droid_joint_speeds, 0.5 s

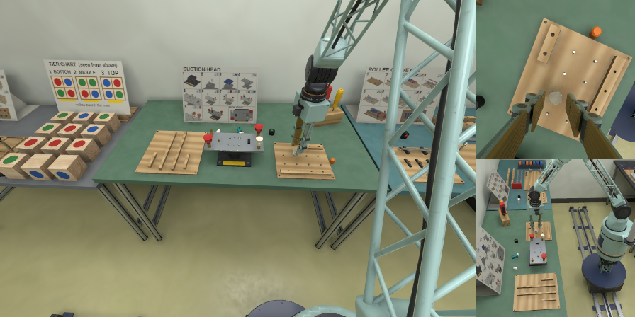R joints 2 35 111 0 34 -108, 739 -27 72, 0 0 -100, -97 -26 0, 44. Torso joints 52. Camera 60 214 674, 69 3 -72, 5 -100 0

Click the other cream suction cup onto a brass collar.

[0.00, 0.06, 0.02, 0.00, -0.08, 0.00, 0.75, 0.000]
